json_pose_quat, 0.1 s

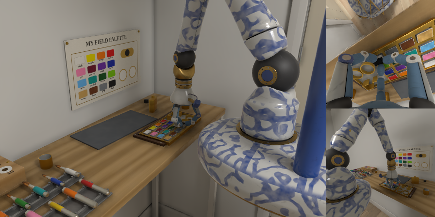R 372 -98 22, 0 0 -100, 88 48 0, 17, tips 0 -18 133, 11 7 132, -15 10 133. Base. Camera -77 761 474, 49 -79 -37, -85 -53 1
{"arm": {"position": [0.372, -0.098, 0.022], "rotation": [0.001, -0.510, -0.860, 0.001], "gripper": 0.017, "thumb": [0.000, -0.018, 0.133], "index": [0.011, 0.007, 0.132], "middle": [-0.015, 0.010, 0.133]}, "base": [0.000, 0.000, 0.000]}

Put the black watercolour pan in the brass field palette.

{"arm": {"position": [0.371, -0.097, 0.015], "rotation": [-0.001, -0.514, -0.858, 0.002], "thumb": [0.000, -0.019, 0.133], "index": [0.012, 0.007, 0.132], "middle": [-0.016, 0.010, 0.133]}}
